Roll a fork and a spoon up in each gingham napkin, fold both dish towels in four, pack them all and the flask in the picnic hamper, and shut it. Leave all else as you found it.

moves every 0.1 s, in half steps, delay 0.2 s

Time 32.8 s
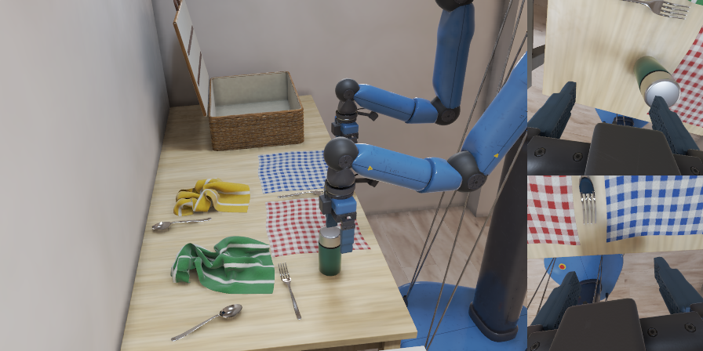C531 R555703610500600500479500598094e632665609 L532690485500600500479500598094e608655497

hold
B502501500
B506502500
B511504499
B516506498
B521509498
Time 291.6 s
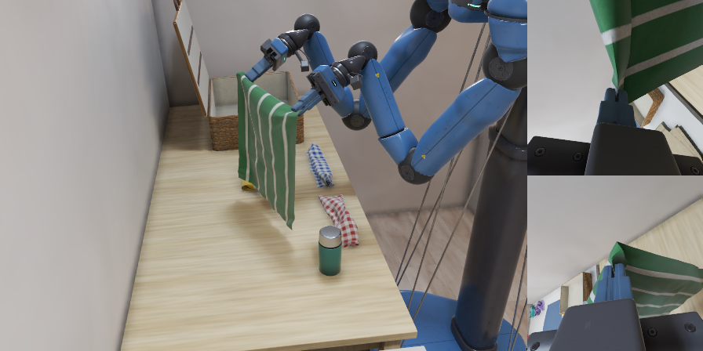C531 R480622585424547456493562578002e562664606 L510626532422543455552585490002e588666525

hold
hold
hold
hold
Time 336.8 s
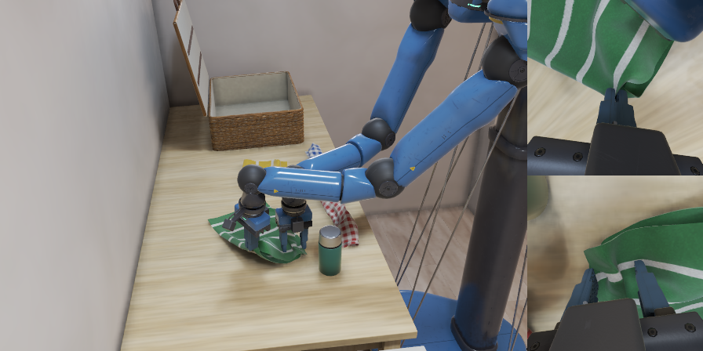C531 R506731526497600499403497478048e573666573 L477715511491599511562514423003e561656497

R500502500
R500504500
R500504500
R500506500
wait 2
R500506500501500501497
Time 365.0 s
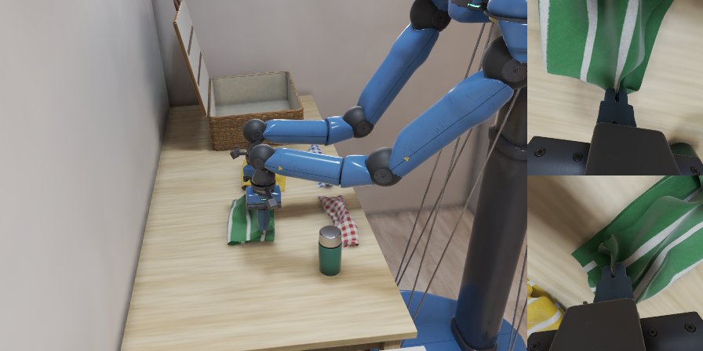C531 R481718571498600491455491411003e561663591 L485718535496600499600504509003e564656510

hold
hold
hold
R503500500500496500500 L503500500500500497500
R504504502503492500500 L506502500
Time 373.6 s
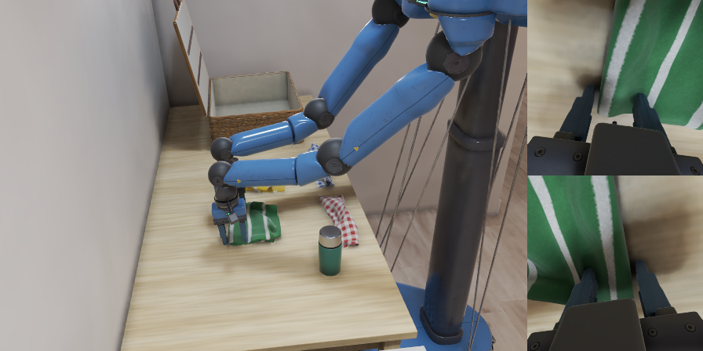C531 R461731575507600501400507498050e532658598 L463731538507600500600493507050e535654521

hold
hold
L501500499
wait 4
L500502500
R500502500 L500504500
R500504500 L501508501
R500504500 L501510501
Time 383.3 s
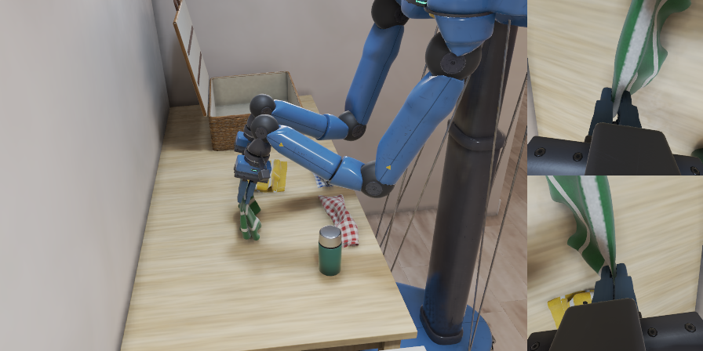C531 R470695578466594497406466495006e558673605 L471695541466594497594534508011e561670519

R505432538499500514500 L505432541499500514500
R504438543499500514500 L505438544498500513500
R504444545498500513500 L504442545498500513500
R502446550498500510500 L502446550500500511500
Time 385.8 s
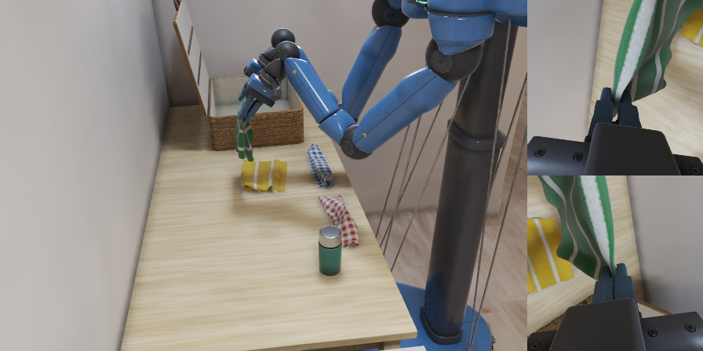C531 R471654624439579494421438497006e554672620 L472654587439579495579561507011e553657547

B500478500
B500474500
B499469501
B499464501
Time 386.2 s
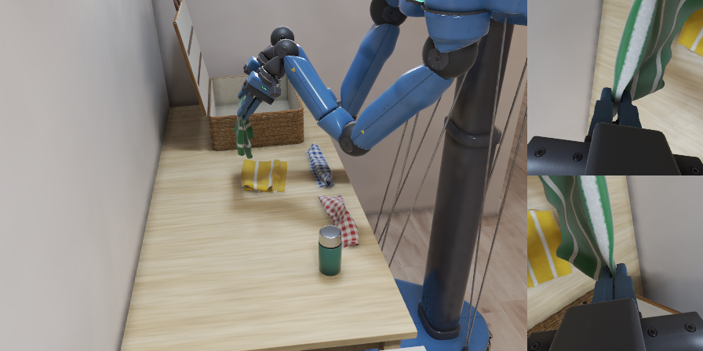C531 R470654630439579494421438497006e553672627 L472654593439579495579561507011e553657554

B500460500
B500457500
B500454501
B500450501
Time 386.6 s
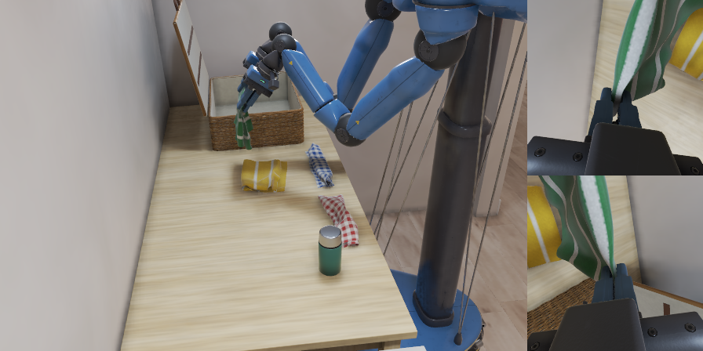C531 R469654645439579494421438497006e552672642 L471653608439579495579561507011e552657570

B500447500
B499446500
B500445500
B500443500
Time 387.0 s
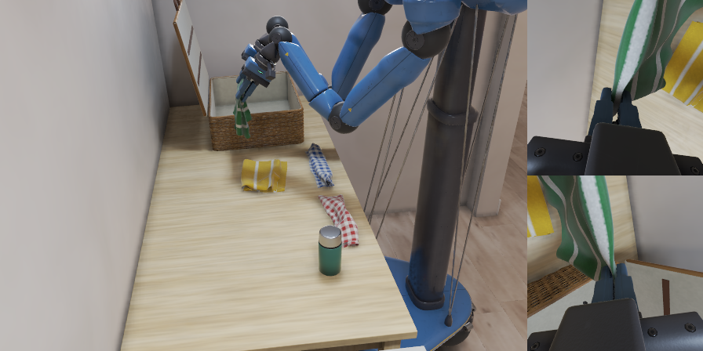C531 R467654667439579494421438496006e550672664 L469654630439579495579561507011e550657591

B500442501
B499442501
B500443500
B500444500
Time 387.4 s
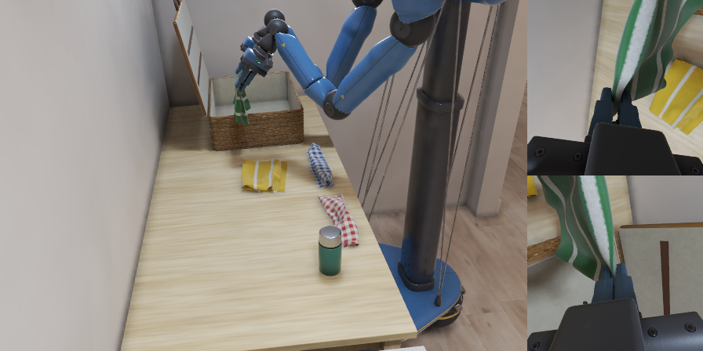C531 R465654692439579494421438496006e548672689 L467654655439579494579561507011e548657616

B500446501
B499448501
B500450500
B500453500
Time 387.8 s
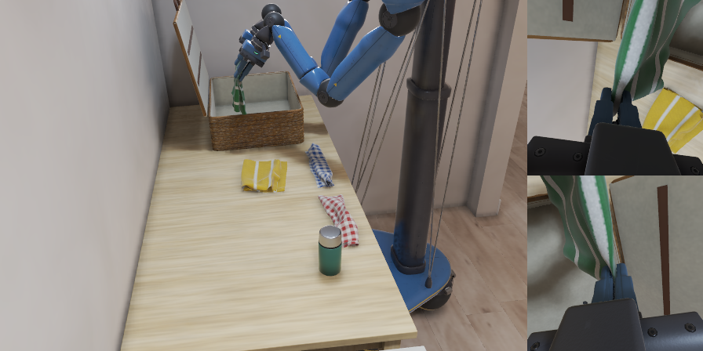C531 R463654717439579494421438496006e546672714 L465654680439579494579561507011e546657641

B500456500
B500460500
B500464500
B499469501
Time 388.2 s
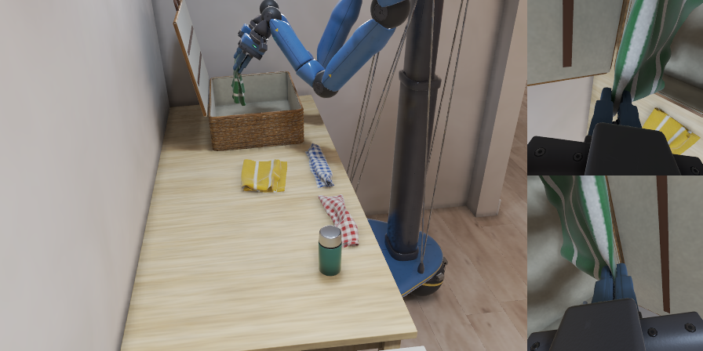C531 R461654738439579494421438496006e544672735 L463654701439579494579561507011e544657662

B499474501
B500479500
B500483500
B500488500
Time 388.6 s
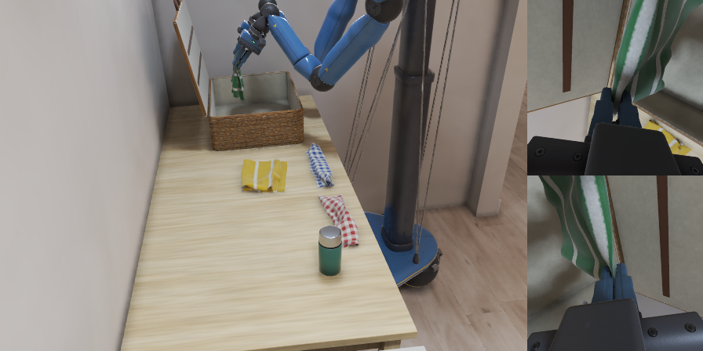C531 R460654752439579493421438496006e543672749 L462654715439579494579561508011e543657676

B500494500
hold
hold
hold
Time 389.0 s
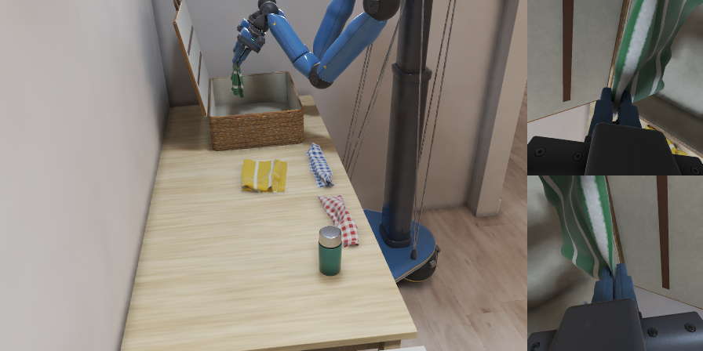C531 R459654758439579493421438496006e543672754 L461654721439579494579561507011e543657681

hold
hold
hold
hold
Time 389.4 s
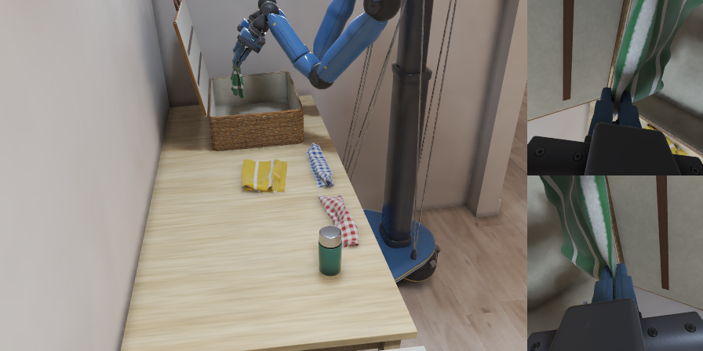C531 R460654757439579494421438496006e543672754 L462654720439579494579561508011e543657681

hold
hold
hold
hold
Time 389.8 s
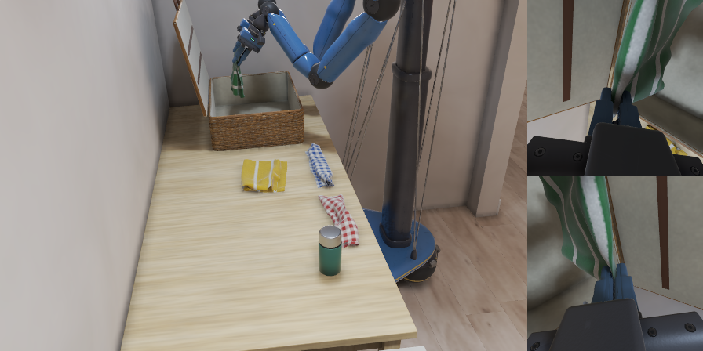C531 R460654757439579494421438496006e543672754 L461654720439579494579561508011e543657681

hold
hold
R515510502 L515510502
R531520504500500497500 L531522504500500497500
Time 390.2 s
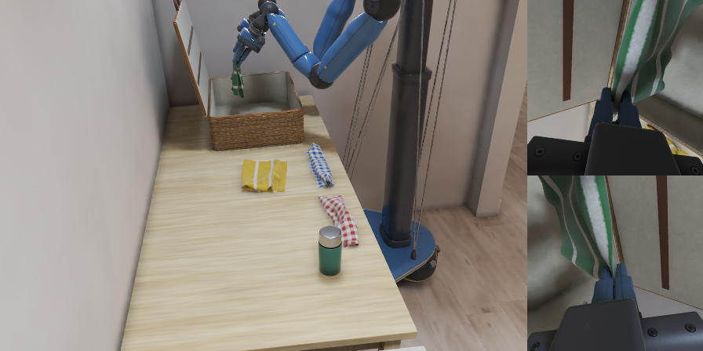C531 R460654757439579494421438496006e543672754 L461654720439579494579561508011e543657681

R542532505500500494500 L544532506500500494500
R546540506500500494500 L549540506500500494500
R542544507502502496500 L546546506500500494500
R537548507503502494500 L538548506500500494500
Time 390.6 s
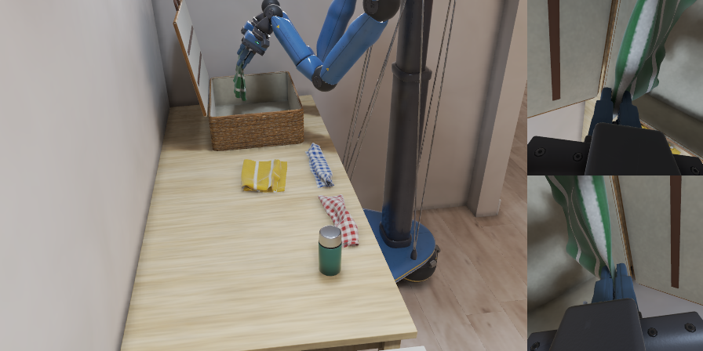C531 R465658758440580494420440496006e549674754 L467658721441580494580559508011e547660680

R529550505502500493500 L529550505500502494500
R524550502500500494500 L522550504500502494500
R515550502500500494500 L515552502500500494500
R510552502502500493500 L511552500503500494500
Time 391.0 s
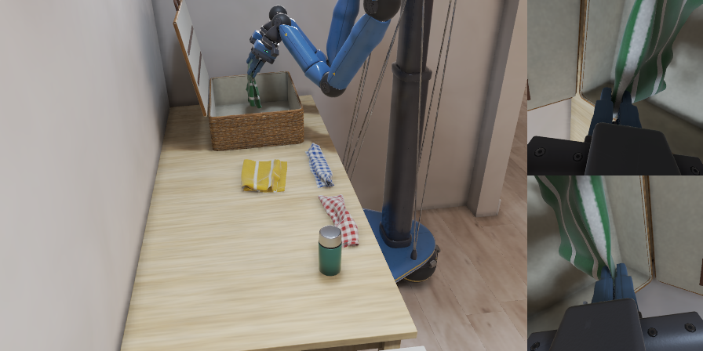C531 R473669759444582495418444496006e562677752 L476669722444583495582556507011e553665677

R504554502500500492500 L506554500502500493500
R497554500502500490500 L497554500500500492500
R490556498502500490500 L489556500500500489500
R485554498500500489500 L482554498502500487500
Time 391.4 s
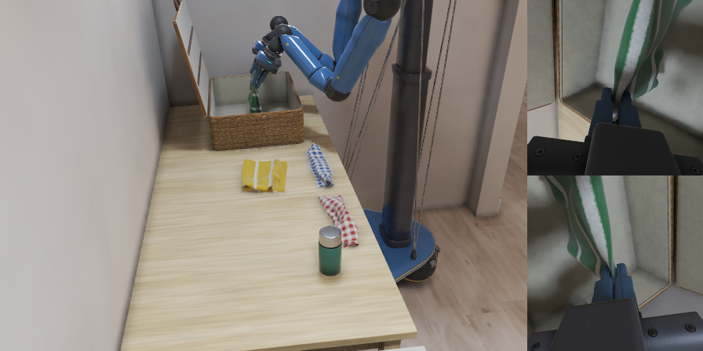C531 R476680760448585495415448496006e570678751 L478680723448585495585552508011e557668673

R476548498500500489500 L476548498502500490500
R468544497502500490500 L469544496502500490500
R462542497502502490500 L463540496502502490500
R459540497502502490500 L459538497502502490500
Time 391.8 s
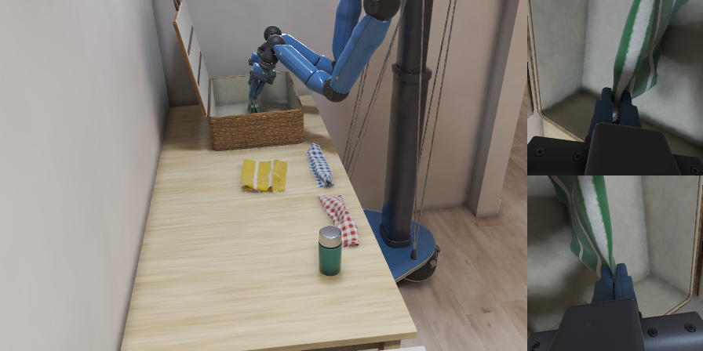C531 R472692759455589496411455495006e568678751 L475692722455589496589545508011e554667672

R459538497500500492500 L459540497502500490500
R461538496500500492500 L459540497500500492500
R462538497500500492500 L462538497502500493500
R462538497500500492500 L462538497502500493500
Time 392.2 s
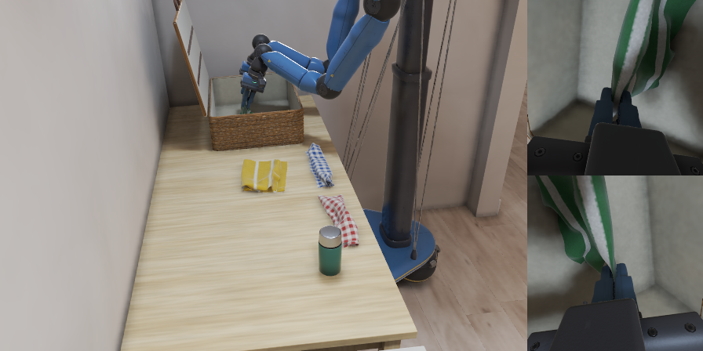C531 R463702759462593497408462495006e559676752 L466702722463593497592537508011e548664673

R462538494500500492500 L461538496502500493500
R461538496502500493500 L463538496500500492500
R462540497502500493500 L463540496500500492500
R465540497500500494500 L465540497500500494500
